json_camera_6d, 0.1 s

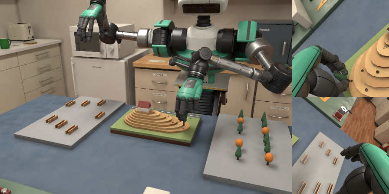R -214 -253 1063, 1 94 35, -36 33 -87, 96, tips 15 -12 123, 21 106 124, 4 106 125, -13 107 122, -28 104 102. L 132 68 880, 1 94 35, 51 -31 80, 8, tips 15 -34 124, 24 -56 125, 6 -59 125, -10 -42 56, -22 -42 51. Base. Camera 453, -2 -94 -35
{"right": {"position": [-0.214, -0.253, 1.063], "rotation": [0.934, 0.115, -0.340, -0.358, 0.328, -0.874], "gripper": 0.096, "thumb": [0.015, -0.012, 0.123], "index": [0.021, 0.106, 0.124], "middle": [0.004, 0.106, 0.125], "ring": [-0.013, 0.107, 0.122], "little": [-0.028, 0.104, 0.102]}, "left": {"position": [0.132, 0.068, 0.880], "rotation": [-0.861, -0.168, 0.480, 0.508, -0.311, 0.803], "gripper": 0.008, "thumb": [0.015, -0.034, 0.124], "index": [0.024, -0.056, 0.125], "middle": [0.006, -0.059, 0.125], "ring": [-0.010, -0.042, 0.056], "little": [-0.022, -0.042, 0.051]}, "base": [0.000, 0.000, 0.000]}

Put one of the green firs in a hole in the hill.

{"right": {"position": [-0.213, -0.253, 1.062], "rotation": [0.934, 0.115, -0.340, -0.358, 0.328, -0.874], "gripper": 0.096, "thumb": [0.015, -0.012, 0.123], "index": [0.021, 0.106, 0.124], "middle": [0.004, 0.106, 0.125], "ring": [-0.013, 0.107, 0.122], "little": [-0.028, 0.104, 0.102]}, "left": {"position": [0.132, 0.070, 0.881], "rotation": [-0.861, -0.171, 0.478, 0.508, -0.300, 0.807], "gripper": 0.000, "thumb": [0.016, -0.046, 0.120], "index": [0.023, -0.051, 0.123], "middle": [0.006, -0.052, 0.122], "ring": [-0.010, -0.042, 0.056], "little": [-0.021, -0.042, 0.051]}, "base": [0.000, 0.000, 0.000]}
